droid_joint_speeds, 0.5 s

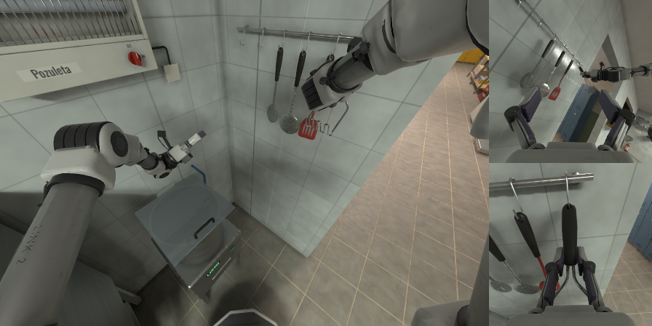R joints 159 -8 107 -104 -48 -46, 648 -359 1455, 67 -72 -17, -73 -68 -3, 21. L joints 110 5 78 -64 109 -116, 683 112 1281, 25 -81 52, -89 1 45, 96. Torso joints 810. Camera 139 -5 1628, 73 -6 -68, -8 -100 0

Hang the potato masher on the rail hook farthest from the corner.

[-0.12, 0.07, 0.11, -0.47, -0.27, 0.34, 1.00, -0.01, 0.00, -0.01, 0.00, 0.00, 0.01, 0.00, 0.000]
